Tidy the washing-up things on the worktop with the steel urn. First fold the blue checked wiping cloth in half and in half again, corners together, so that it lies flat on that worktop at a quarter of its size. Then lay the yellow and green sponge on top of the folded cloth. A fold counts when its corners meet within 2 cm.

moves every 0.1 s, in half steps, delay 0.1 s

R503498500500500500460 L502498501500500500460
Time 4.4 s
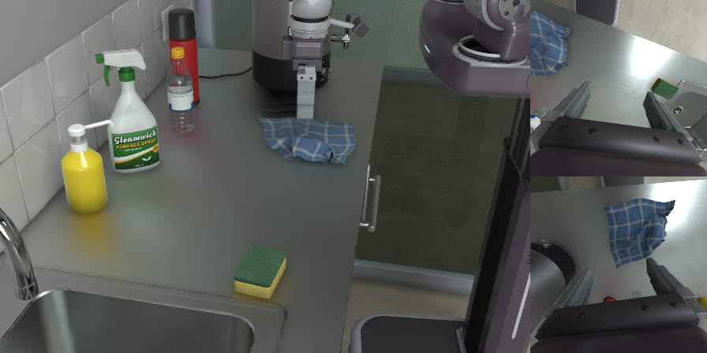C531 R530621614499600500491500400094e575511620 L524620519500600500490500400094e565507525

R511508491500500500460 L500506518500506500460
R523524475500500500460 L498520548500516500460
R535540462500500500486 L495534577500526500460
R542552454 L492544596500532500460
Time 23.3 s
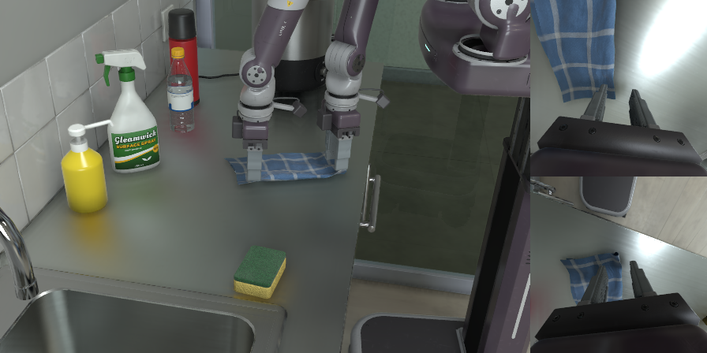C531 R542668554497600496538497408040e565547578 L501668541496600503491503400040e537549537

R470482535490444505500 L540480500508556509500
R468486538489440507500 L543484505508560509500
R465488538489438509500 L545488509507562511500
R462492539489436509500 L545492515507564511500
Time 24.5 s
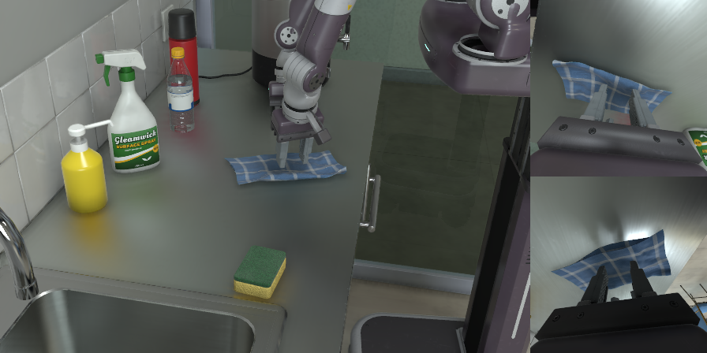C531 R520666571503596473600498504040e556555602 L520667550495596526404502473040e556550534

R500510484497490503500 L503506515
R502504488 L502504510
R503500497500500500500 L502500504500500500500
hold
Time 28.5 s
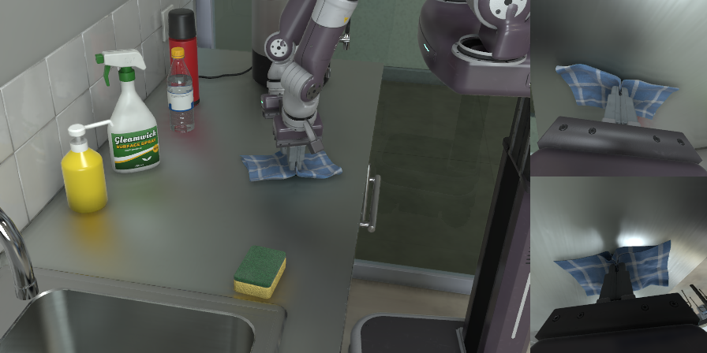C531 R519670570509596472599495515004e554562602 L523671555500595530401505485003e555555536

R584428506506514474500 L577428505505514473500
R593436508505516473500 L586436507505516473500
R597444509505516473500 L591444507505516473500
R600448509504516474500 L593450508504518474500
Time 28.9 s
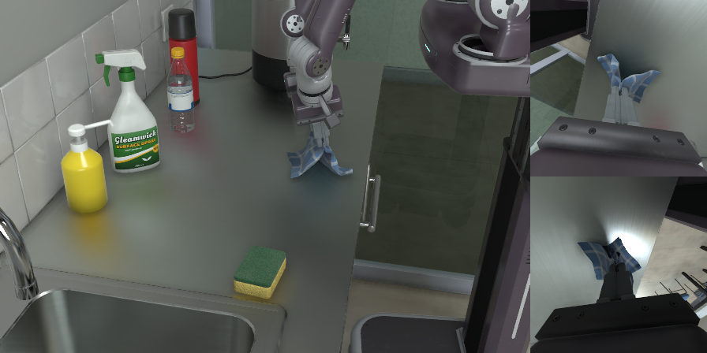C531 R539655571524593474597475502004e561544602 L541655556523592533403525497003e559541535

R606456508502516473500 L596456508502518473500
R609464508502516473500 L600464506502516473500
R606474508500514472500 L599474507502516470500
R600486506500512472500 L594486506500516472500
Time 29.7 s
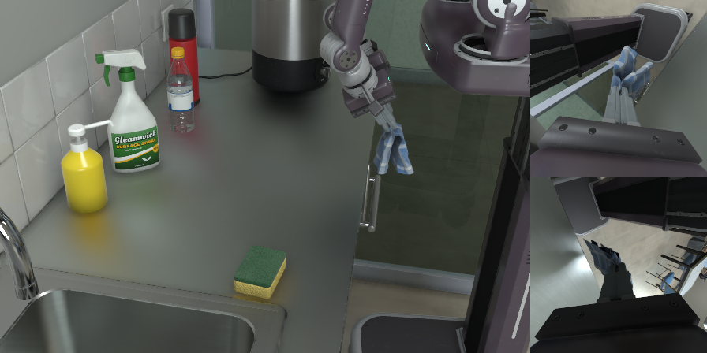C531 R574651574547582468583447486004e569538603 L574651559555579527417553514003e561538540

R481548507500500506500 L479548506499502504500
R457542511501500511500 L454544511501500511500
R435538515502500520500 L433538514502500520500
R419534518502500525500 L418534517501500527500
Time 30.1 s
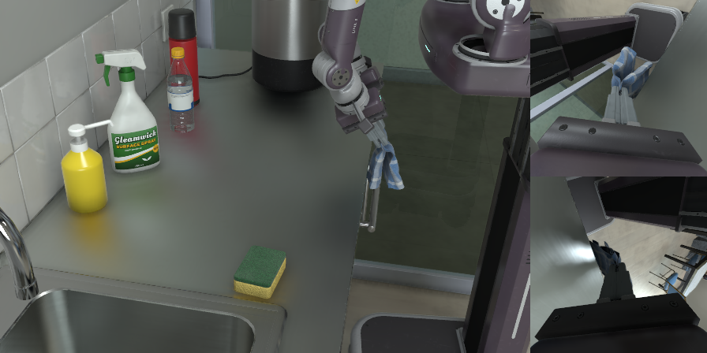C531 R566662576541586469587453485004e564548604 L565662561550582527414548516003e554548542

R411530522501500527500 L409530520502500528500
R407530521502502525500 L405530519502498525500
R407530521502502523500 L407530521502498523500
R414530519502500520500 L411530519500500521500
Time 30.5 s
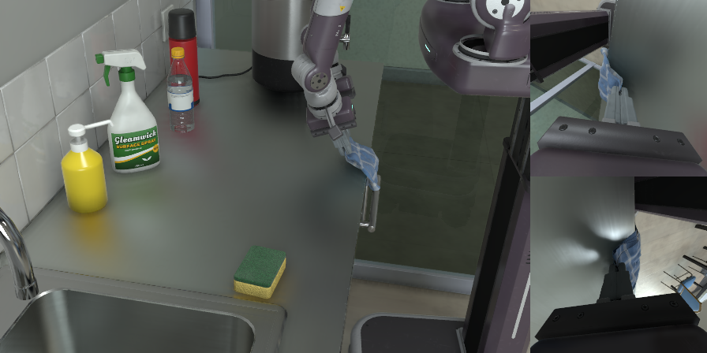C531 R546669580526591469593468484004e559553607 L546669565535589528407532516003e551553543

R425528518503500518500 L423526516500500518500
R439524514503500515500 L439522514501500514500
R455516509501500511500 L455516509501500511500
R471512507501500508500 L468512507501500508500
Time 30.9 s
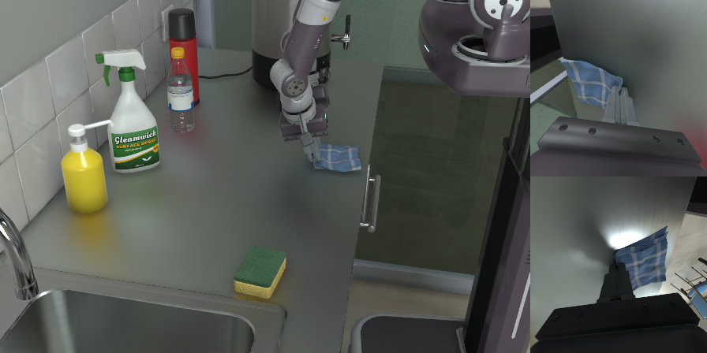C531 R532674582517594470596477485004e555559609 L532674567527592528404523516003e547559545

R483506504 L483506504
hold
L500500500
hold
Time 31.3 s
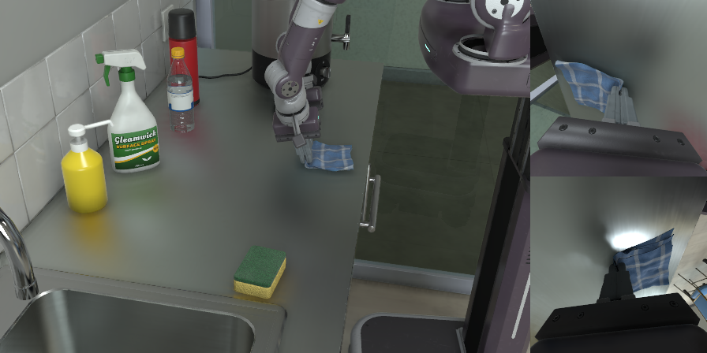C531 R530675583515594470597479485004e554560609 L530675568525593528404521516003e547560545

L498500499499500502527
L490496499
L480488502500500500537
L477476502
L480466499500496500527
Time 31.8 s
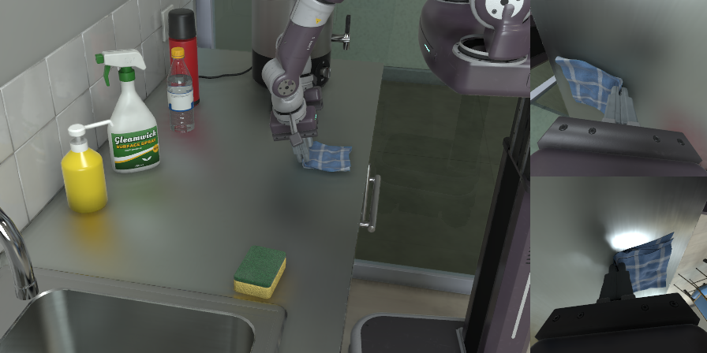C531 R530675583515594470597479485004e554560609 L527674568525593528404521516003e546560545

L492470491496484499500
L504480485492470494500
L515488479489460491500
L522490477489452491500
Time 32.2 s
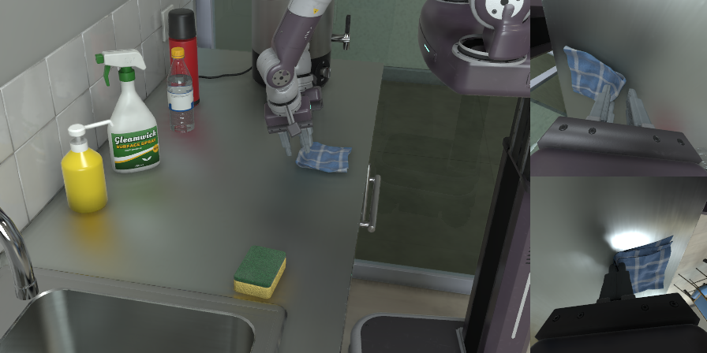C531 R530675583515594470597479484004e554560609 L525669566524593528403523504030e546556543

L531492476488448490500
L535494474488446487500
L540496474486442486500
L543498477485440487500
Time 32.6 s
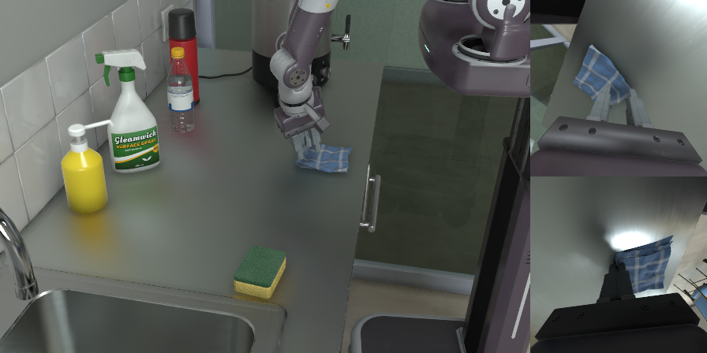C531 R530675583515594470597479485004e554560609 L531667560520594528413530461030e549550540

L544500479485440487500
L544502482485442487500
L543504486486442486500
L542504491488444487500
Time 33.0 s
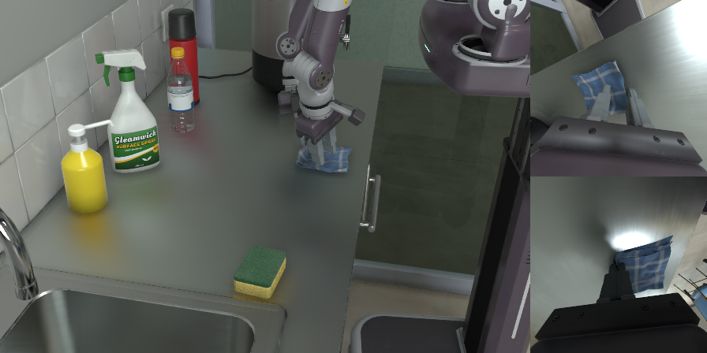C531 R530675583515594470597479485004e554560609 L539668556517595526438531428030e552547539

L538506495486448488500
L533506502486452488500
L525506505489456491500
L520506507491464492500
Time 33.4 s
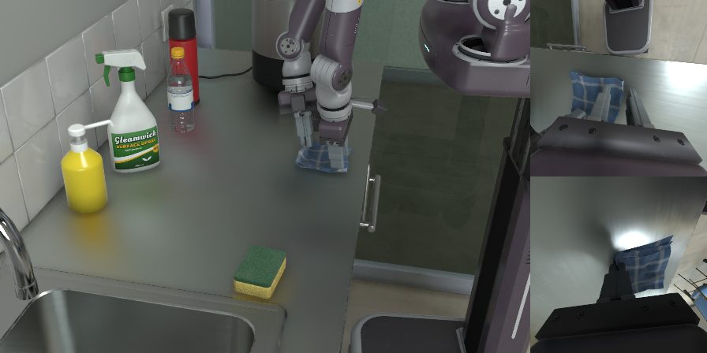C531 R530675583515594470597479484004e554560609 L547669555516596524474527407030e553546540

L512502505494480495500
hold
hold
L503500500502500501500
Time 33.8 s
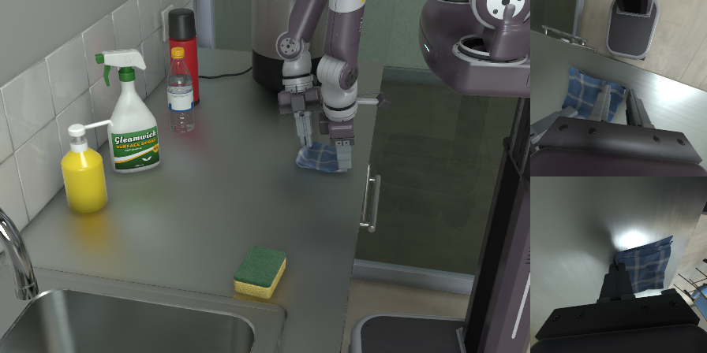C531 R530675583515594470597479484004e554560609 L549670556516596522491523403030e553546541

hold
L502498501
L500500500500500500496
L500508494496500502500
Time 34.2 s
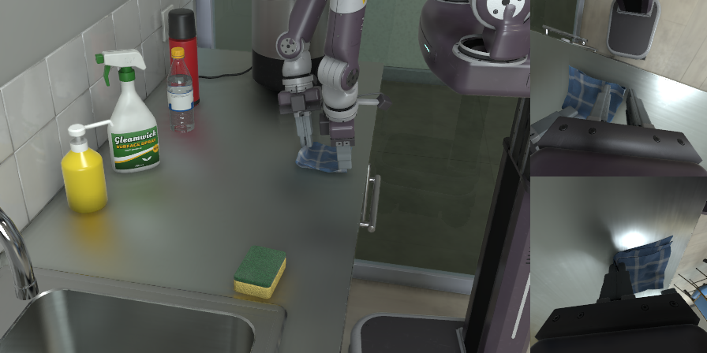C531 R530675583515594470597479484004e554560609 L549670556515596522491524403030e553546541

L498518487490500505500
L499524492490500505500
L501524498492500504500
L504518501
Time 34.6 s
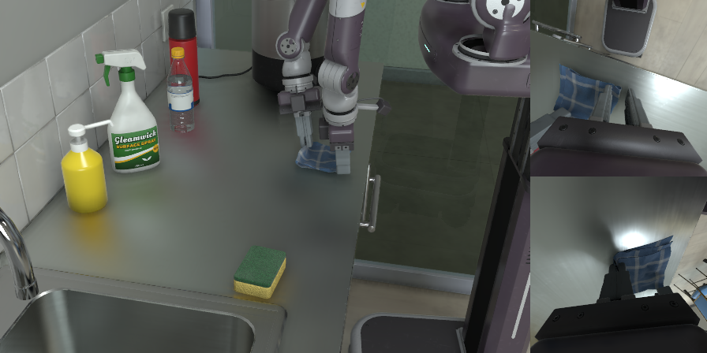C531 R530675583515594470597479484004e554560609 L549673555513598518491519402026e553549542

L502510501499500502485
L502504507
L502498513500500500474
L502496513
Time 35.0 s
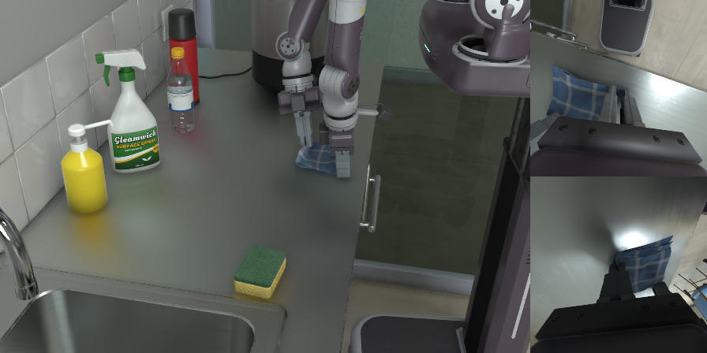C531 R530675583515594470597479484004e554560609 L549676555512598516490517402002e553551544

L502496510
L502498507
hold
L503498505
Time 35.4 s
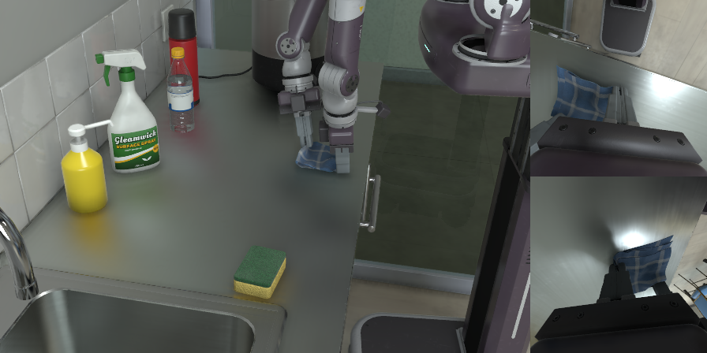C531 R530675583515594470597479484004e554560609 L549676557512598516490517402002e553551546

L505498510
L504498514
L504496517
L506496518
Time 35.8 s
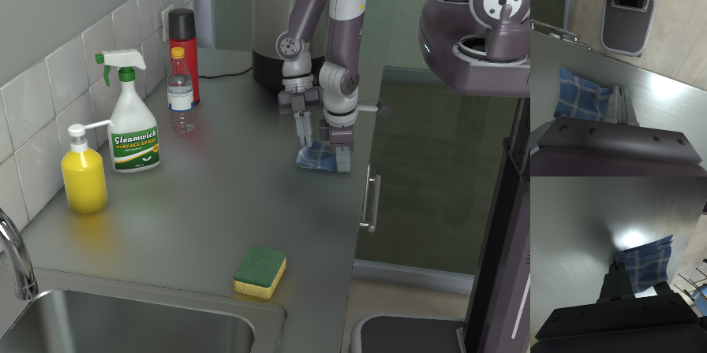C531 R530675583515594470597479484004e554560609 L549676559512598516491517402002e553551548

L507498516
L506498515
L504498511
L502498507
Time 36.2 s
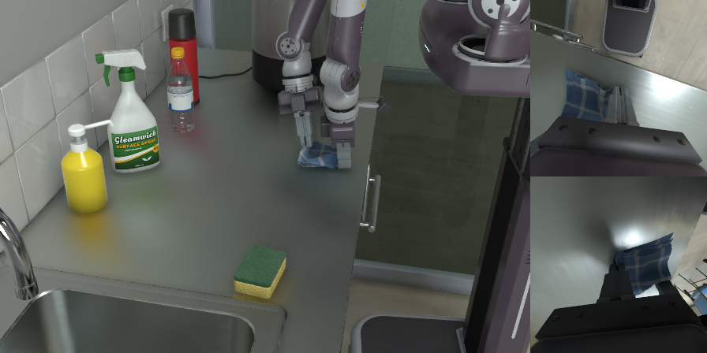C531 R530675583515594470597479484004e554560609 L550676562512598516491517402002e554551550

hold
L502498501502500501500
hold
hold
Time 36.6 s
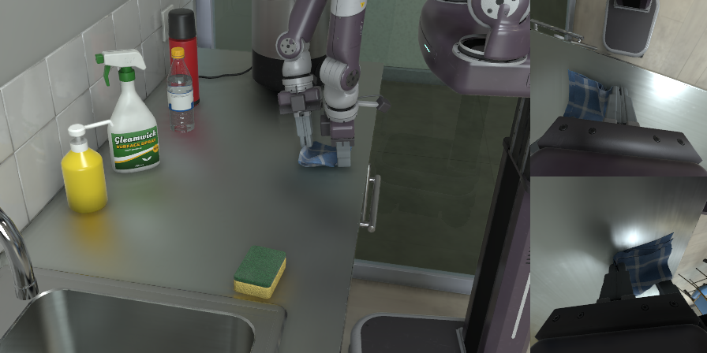C531 R530675583515594470597479484004e554560609 L550676563512598516491517402002e555551550

L501500493
L499502486
L497500479500498500500
L498500477
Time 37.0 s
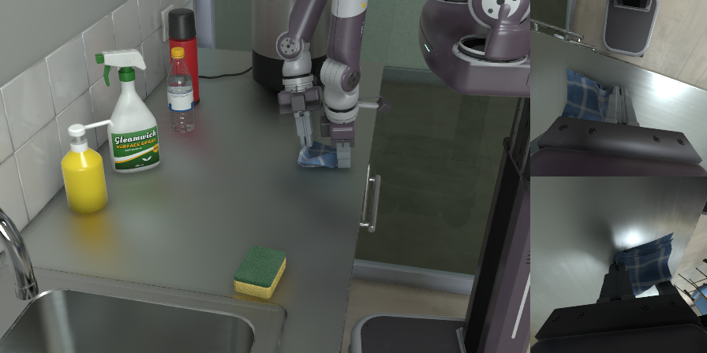C531 R530675583515594470597479484004e554560609 L550676561512598516491518402002e554551548

L498498480
L499498486
L501490493
L503484500
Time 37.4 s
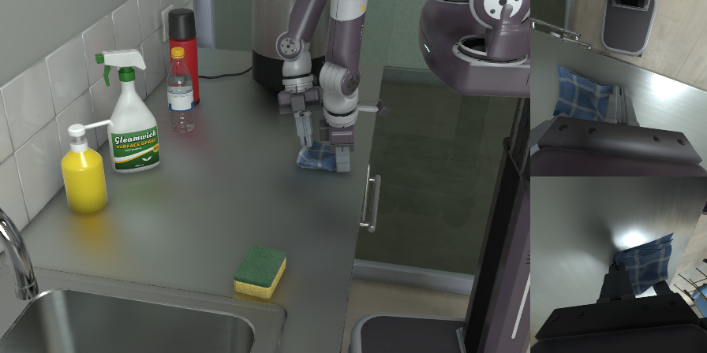C531 R530675583515594470597479484004e554560609 L549676558512598517491518402002e554551545

L502478507
L505478512
L506486518
L506496521
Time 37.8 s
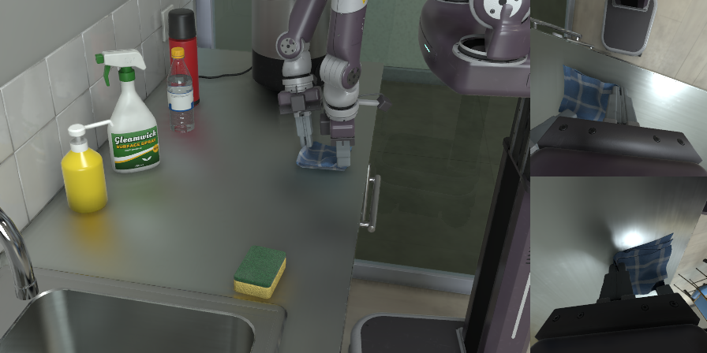C531 R530675583515594470597479484004e554560609 L549671559512598516491517402002e555546547

L506506518
L504514514
L504518508
L503516505
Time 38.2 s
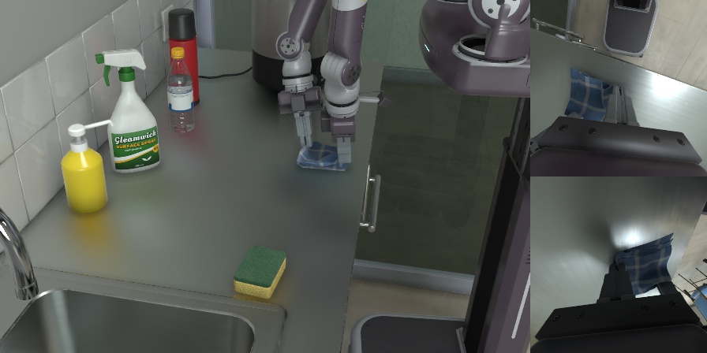C531 R530675583515594470597479484004e554560609 L550674563512598516491517402002e555549549

hold
hold
hold
L501486498500502500500
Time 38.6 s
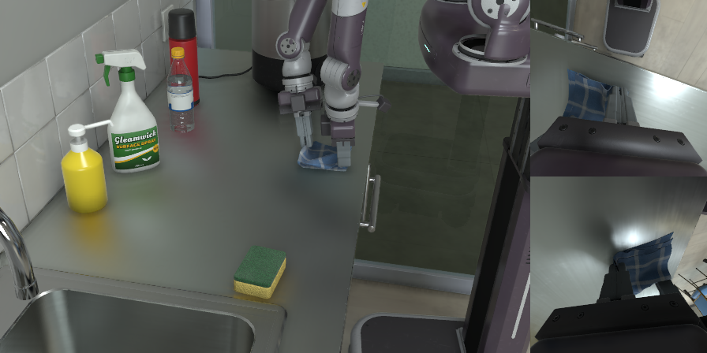C531 R530675583515594470597479484004e554560609 L550675563512598516491517402002e555550550

L501474496
L504468493
L508470488
L511482483
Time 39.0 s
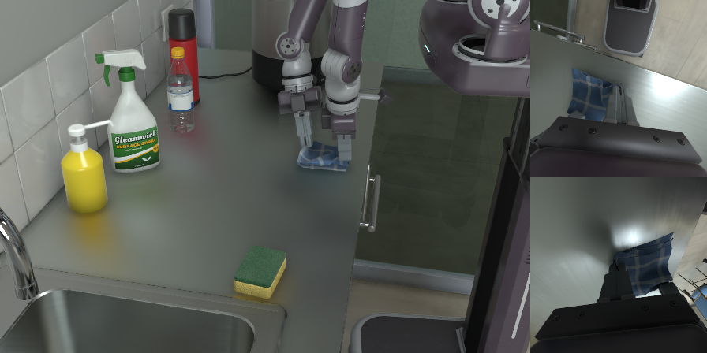C531 R530675583515594470597479485004e554560609 L550670562512598516490517402002e556546549

L512498479
L510514482
L506526487
L504528493
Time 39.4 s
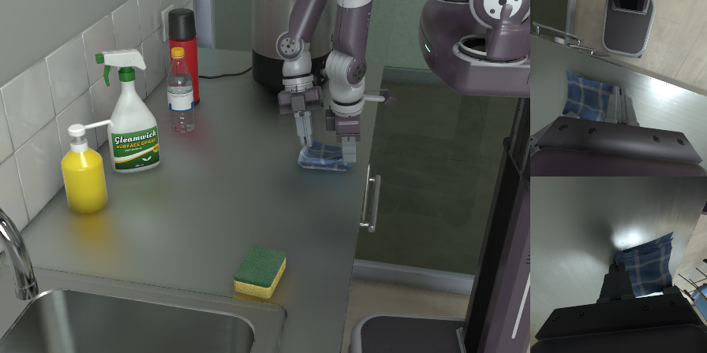C531 R530675583515594470597479484004e554560609 L552671558512598516491517402002e557545546

L501524496
L501514498
hold
hold
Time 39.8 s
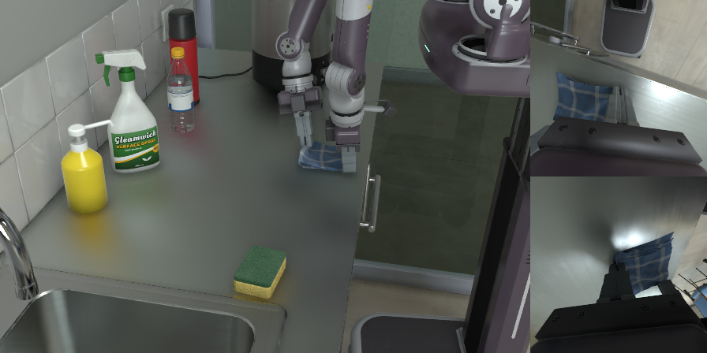C531 R530675583515594470597479484004e554560609 L552675557512598516490517402002e556550545

L503488503
L506478505
L508472506
L510472506
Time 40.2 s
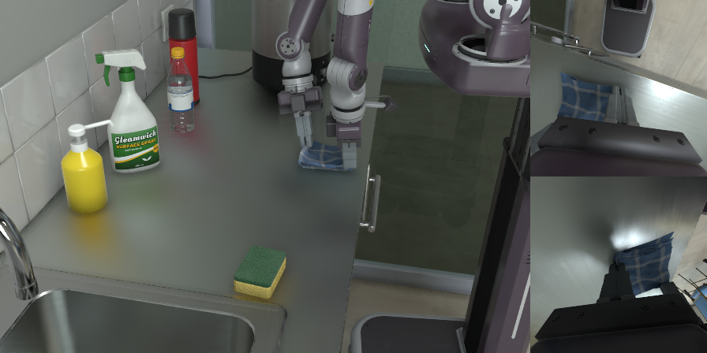C531 R530675583515594470597479485004e554560609 L553672558512598516490517402002e558547545

L515484504
L516498500
L512512495
L506520492
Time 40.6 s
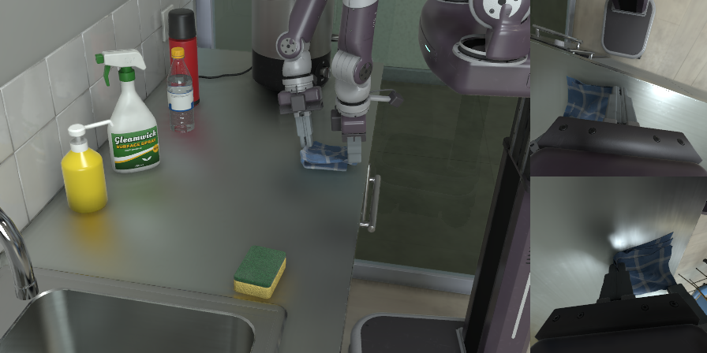C531 R530675583515594470597479485004e554560609 L555670558512598516490517402002e559545546

L504522493
L502518494
L503510497
hold
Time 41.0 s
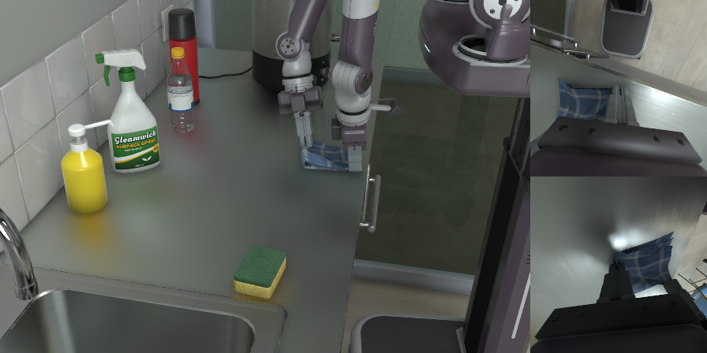C531 R530675583515594470597479485004e554560609 L555675557512598516490517402002e559550545

L503500500
hold
hold
L500498500
L496498502
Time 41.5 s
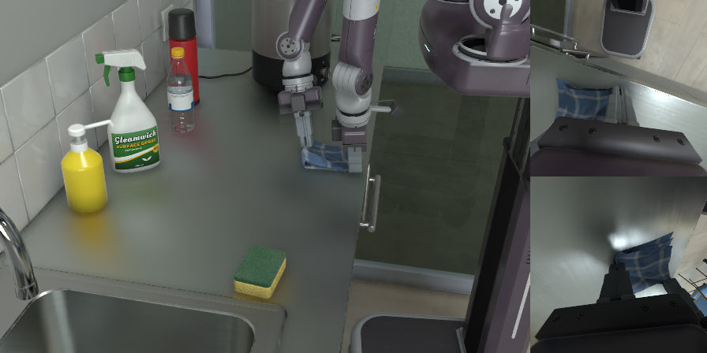C531 R530675583515594470597479485004e554560609 L555675557512598516490517402002e559550545

L495498503
L496498502500500500512
L497498497
L499496492500500500517
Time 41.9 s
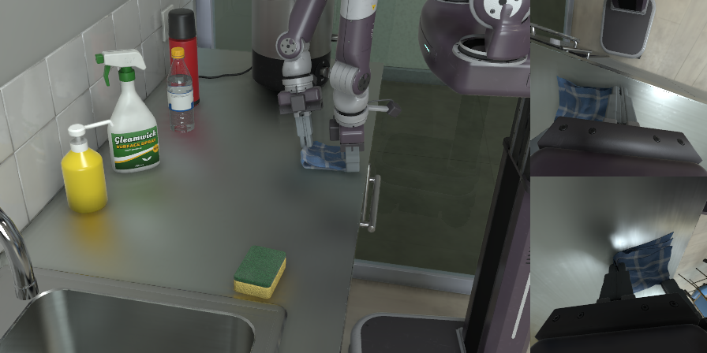C531 R530675583515594470597479485004e554560609 L554675557512598516490517402014e558550545

L500494487
L499490489500500500506
L499480492
L498472496502502501510
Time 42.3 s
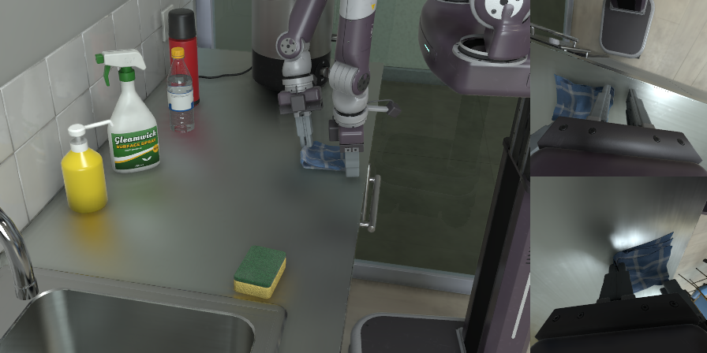C531 R530675583515594470597479484004e554560609 L553673554512598516490518402030e557548543

L497472497502514504500
L494476498504528508500
L486478498504540511500
L476478501505546512500
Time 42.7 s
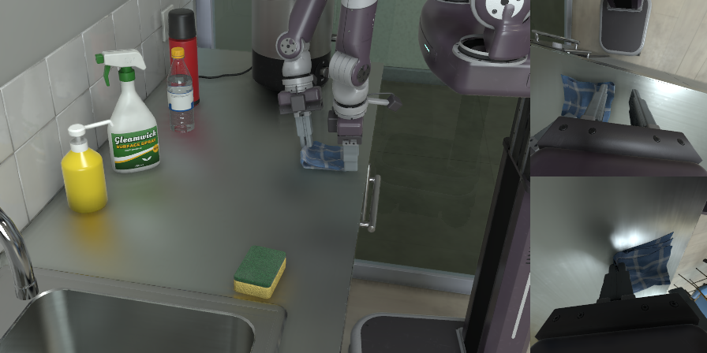C531 R530675583515594470597479485004e554560609 L552668554510598517476519405040e560543541

L466482506507550511500
L461486509505552512500
L458492512507556514500
L457494514508558515500
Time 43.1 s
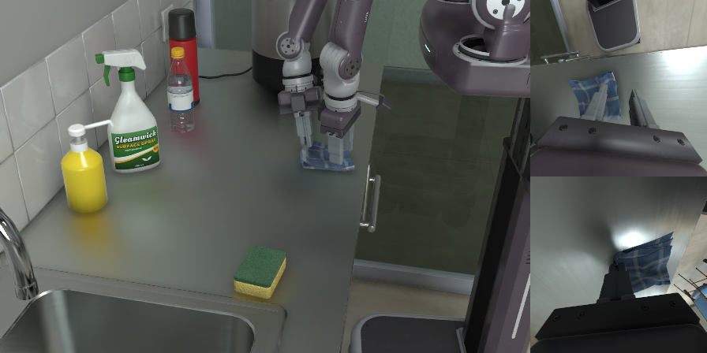C531 R530675583515594470597479484004e554560609 L544665555508598518441519421040e559542541

L457496516508558515500
L457498516507556516500
L460504519506556515500
L462506520507554514500
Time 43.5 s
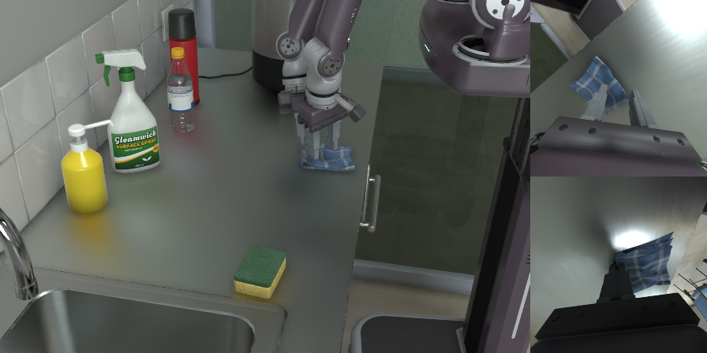C531 R530675583515594470597479484004e554560609 L535665558506598520412514455040e559545541

L468508523507552514500
L473508522507548514500
L482510521505542512500
L486510520505536510500
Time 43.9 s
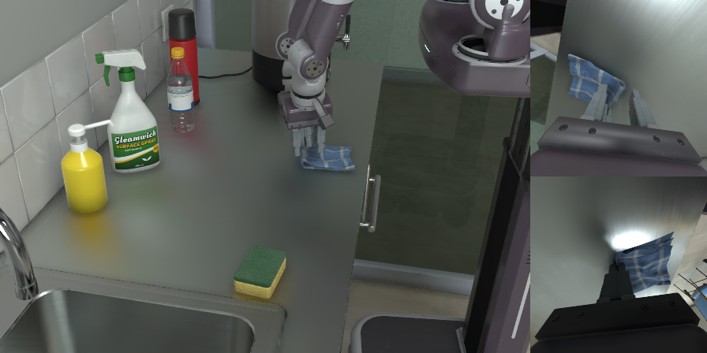C531 R530675583515594470597479484004e554560609 L528667562505597523401507491040e557550543

L493510518503522505500
L498508514502510504500
L501504508
hold
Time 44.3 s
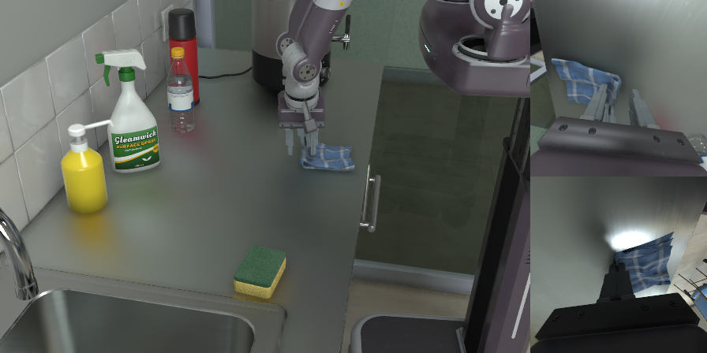C531 R530675583515594470597479484004e554560609 L526669566505597524400503506040e557553544

hold
L500500500
L500512500
L500522500
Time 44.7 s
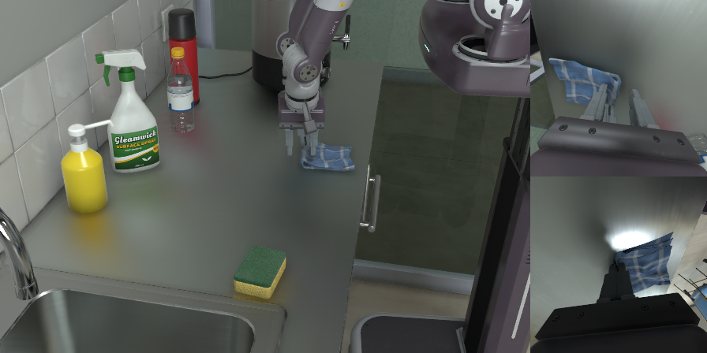C531 R530675583515594470597479484004e554560609 L526670566504597524400503506040e557553544

L501526498
L501526498
L501520498
L502512501
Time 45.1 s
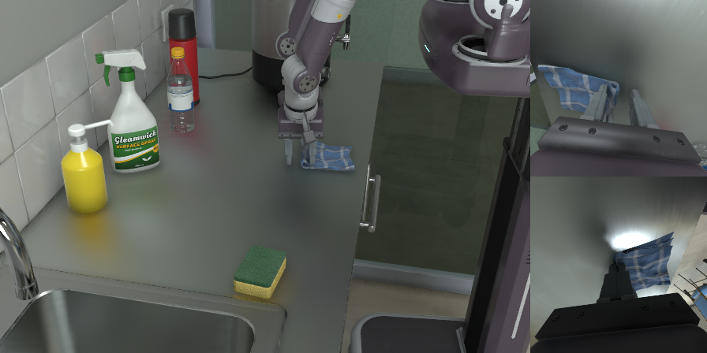C531 R530675583515594470597479484004e554560609 L526675566505597524400503506040e555558544

L502506501
L502502501
L503502500
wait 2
L504502501500500500493
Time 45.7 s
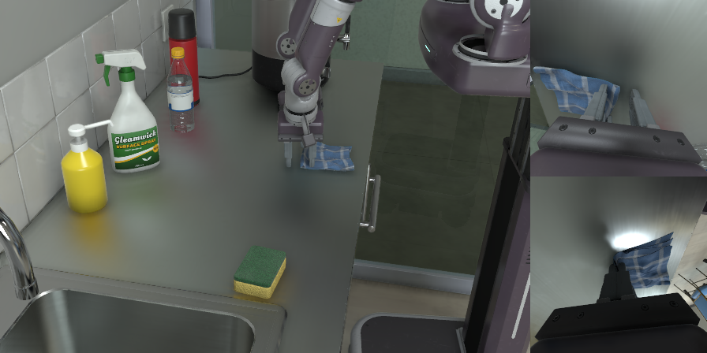C531 R530675583515594470597479484004e554560609 L526677566505597524400503506040e555559544

L508502499
L514502499500500500484
L516502500
L516502500500500500489
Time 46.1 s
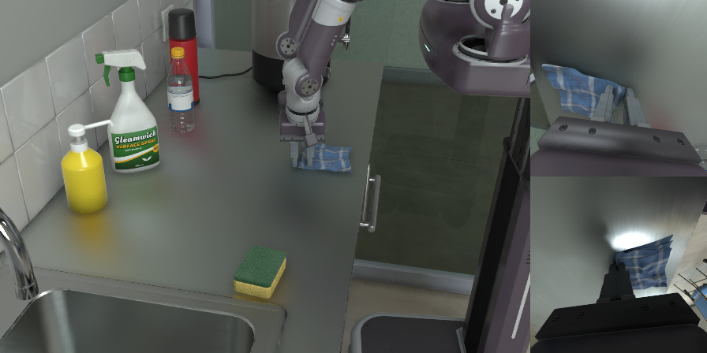C531 R530675583515594470597479484004e554560609 L527677566505597524400503506022e556559544

L516502500
L511502499500500500494
L508502499500500500494
hold
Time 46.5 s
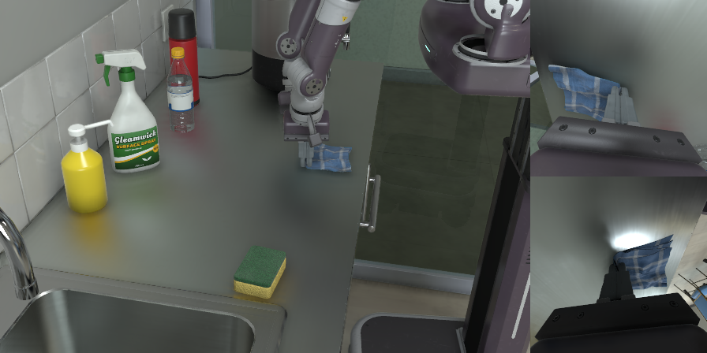C531 R530675583515594470597479485004e554560609 L529676565505597524400503506004e557558544

hold
L506502500
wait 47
R508474499 L511478499500502494500
R521446497500500497500 L521452497501504490500
R541428492499500492500 L538432493499506483500
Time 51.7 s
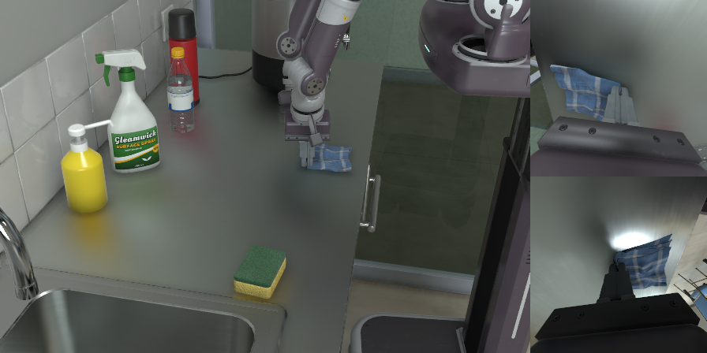C531 R531671583515594470597479484004e556555609 L530673565507597524400506506004e558554544

R560422488499500489500 L557424488499508476500
R577424487499500489500 L571426484498510472500
R588432483499500489500 L580432483498510472500
R594442482497500485500 L586440481498508472500
